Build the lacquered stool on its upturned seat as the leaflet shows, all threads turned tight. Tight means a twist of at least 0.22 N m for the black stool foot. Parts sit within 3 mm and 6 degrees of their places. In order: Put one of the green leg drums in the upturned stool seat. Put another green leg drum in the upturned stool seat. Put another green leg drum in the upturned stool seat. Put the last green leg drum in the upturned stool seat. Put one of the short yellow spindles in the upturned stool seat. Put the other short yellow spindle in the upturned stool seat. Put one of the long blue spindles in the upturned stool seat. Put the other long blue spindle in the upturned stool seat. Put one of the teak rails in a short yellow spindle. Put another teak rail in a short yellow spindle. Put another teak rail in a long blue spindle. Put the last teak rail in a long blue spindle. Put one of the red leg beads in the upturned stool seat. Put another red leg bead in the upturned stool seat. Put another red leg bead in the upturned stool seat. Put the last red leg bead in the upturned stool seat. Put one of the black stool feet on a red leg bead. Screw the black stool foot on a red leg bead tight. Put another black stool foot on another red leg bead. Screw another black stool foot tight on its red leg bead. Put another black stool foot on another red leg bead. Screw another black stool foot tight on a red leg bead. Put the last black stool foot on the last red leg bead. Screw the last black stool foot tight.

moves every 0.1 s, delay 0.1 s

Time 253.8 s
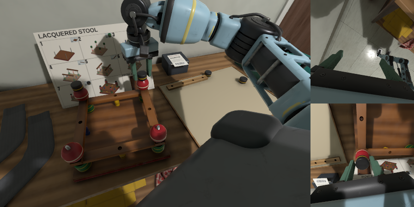C547 R489580359499600501410500457044e563539340 L365581179500600500579500562110e402557120 E461547

R500500500500500500460
R500500500500500500460
R500500500500500500490
R500500500500504500490
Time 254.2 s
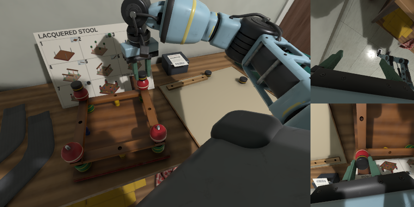C547 R489580359499600501410500457035e563539340 L365581179500600500579500562110e402557120 E461547

R500500500500523500490
R500500500500544500500
R500500500500554500500
R500500500500555501500
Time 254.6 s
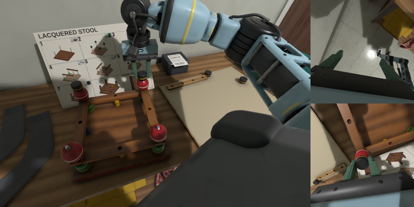C547 R489580359499600501400500499035e563539340 L365581179500600500579500562110e402557119 E461547

R500500500500555501500e501498500
R500500500500555501500
R500500500500556501500
R500500500500556501500
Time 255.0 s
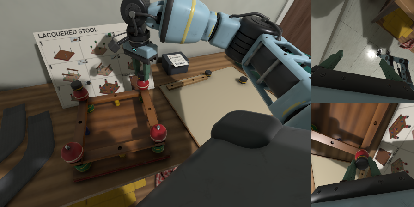C547 R489580359500600501431499573035e563539340 L365581179500600500579500562110e402557119 E461547

R500500500500556501500
R500500500500556501500e501498500
R500500500500556501500
R500500500500556500500
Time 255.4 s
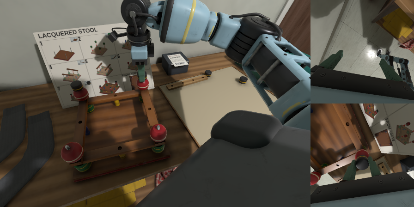C547 R489580359499600501519500598035e563539340 L365581179500600500579500562110e402557120 E461547

R500500500500555500500
R500500500500555500500e499497500
R500500500500556500500
R500500500500556500500
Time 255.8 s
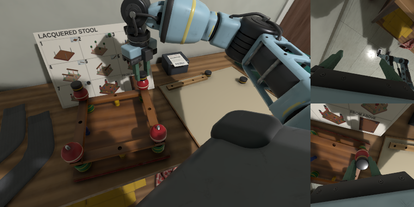C547 R489580359500600501585500552035e563538340 L365581179500600500579500562110e402557119 E461547

R500500500500556501500
R500499500500556501500
R500499500500555501500e501498500
R500499500500555501500
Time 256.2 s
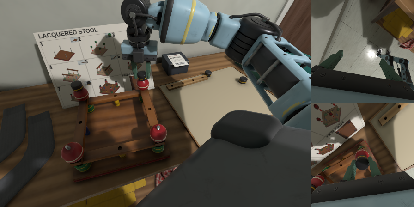C547 R489580359500600501596501472035e563538340 L365581179500600500579500562110e402557119 E461547

R500499500500556501500
R500499500500551501500
R500499500500532501500
hold
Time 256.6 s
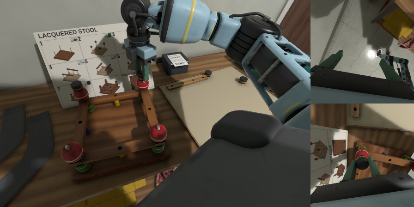C547 R489580359499600500557501418035e563539340 L365581179500600500579500562110e402557119 E461547

hold
hold
R500499500500500500510
hold
hold
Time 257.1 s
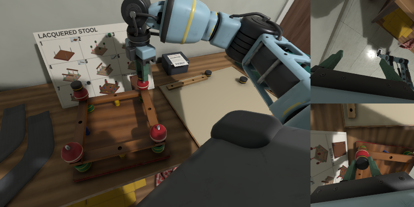C547 R489580359499600500555501417044e563538340 L365581179500600500579500562110e402557119 E461547

hold
R500501500500488500500
R500501500501466500500e500497500
R500500500501450500500
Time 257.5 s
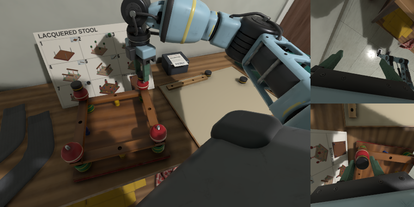C547 R489580359499600500566501425045e563538340 L365581179500600500579500562110e402557119 E461547

R500499500500445500500
R501501500500445499500
R500500500500444499500
R500500500500444500500
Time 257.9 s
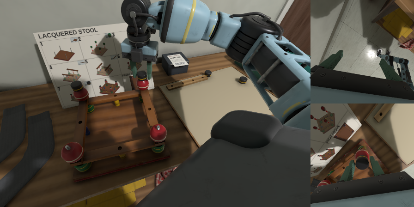C547 R489580359499600501599501487045e563539340 L365581179500600500579500562110e402557119 E461547

R500500500500444500500e500497500
R500500500500445500500
R499499500500444500500
R500501500500444500500
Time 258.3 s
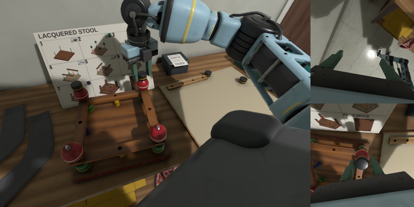C547 R489580359499600501577500564045e563538340 L365581179500600500579500562110e402557119 E461547

R500500500500444500500
R500500500501445500500
R500500500501444500500
R500500500500444500500e500498500
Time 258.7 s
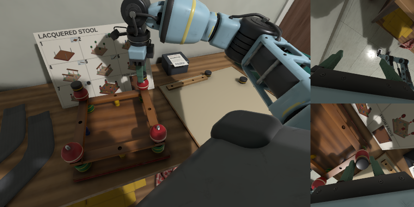C547 R488580359499600501493499600045e563539340 L365581179500600500579500562110e402557119 E461547

R500500500500445499500
R500500501500444500500
R500500500500444500500
R500500500500445500500
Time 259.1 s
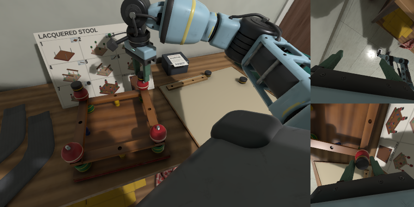C547 R488580359499600501428499569045e563539340 L365581179500600500579500562110e402557120 E461547

R500500500500445499500
R500500500500445499500e499499500
R500500500500445500500
R500500500500458500500
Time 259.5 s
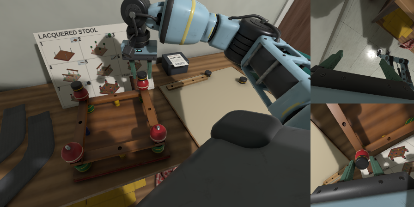C547 R488580359499600501400499494045e563540340 L365581179500600500579500562110e402557119 E461547

R500500500500479500500
R500500500
hold
R500500500500501500460
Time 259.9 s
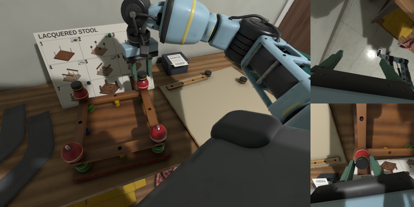C547 R488580359499600501410499456045e563540340 L365581179500600500579500562110e402557119 E461547

R500500500500501500460
R500500500500500500460
R500500500500500500490
R500500500500512500490
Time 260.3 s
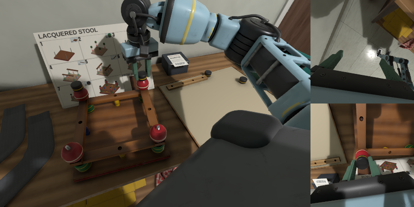C547 R488580359499600501410499457035e563540340 L365581179500600500579500562110e402557119 E461547

R500500500500534500490
R500500500500550500500e500498500
R500500500500555500500
R500500500500556500500
